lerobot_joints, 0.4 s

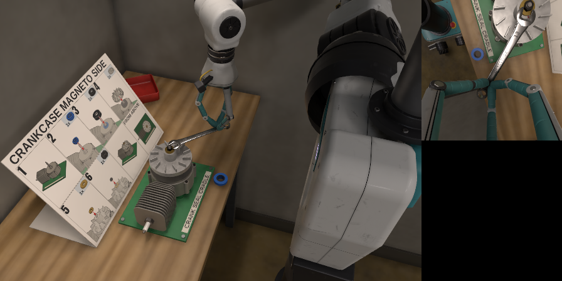R joints -41 89 34 133 -96 83 -93, 295 -326 165, 2 2 -100, 72 -70 0, 1, tips 0 -12 197, 2 2 198, -4 2 198. Torso joints 434. Base. Camera 81 346 815, 23 -67 -71, -94 -33 0
{"j1.pos": -41.4, "j2.pos": 89.4, "j3.pos": 33.8, "j4.pos": 132.8, "j5.pos": -96.2, "j6.pos": 83.2, "j7.pos": -93.0, "grip.pos": 0, "thumb_x.pos": 0.0, "thumb_y.pos": -12.3, "thumb_z.pos": 197.1, "index_x.pos": 2.2, "index_y.pos": 2.2, "index_z.pos": 198.5, "middle_x.pos": -4.0, "middle_y.pos": 2.5, "middle_z.pos": 198.4, "t1.pos": 433.8, "forward.pos": 0.0, "left.pos": 0.0, "turn_left.pos": 0.0}

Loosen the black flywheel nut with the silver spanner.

{"j1.pos": -40.7, "j2.pos": 86.2, "j3.pos": 34.4, "j4.pos": 137.1, "j5.pos": -102.2, "j6.pos": 84.2, "j7.pos": -90.5, "grip.pos": 33, "thumb_x.pos": 0.0, "thumb_y.pos": 18.9, "thumb_z.pos": 183.0, "index_x.pos": -38.5, "index_y.pos": -22.4, "index_z.pos": 170.6, "middle_x.pos": 37.7, "middle_y.pos": -22.1, "middle_z.pos": 170.4, "t1.pos": 433.9, "forward.pos": -0.1, "left.pos": 0.0, "turn_left.pos": 0.0}
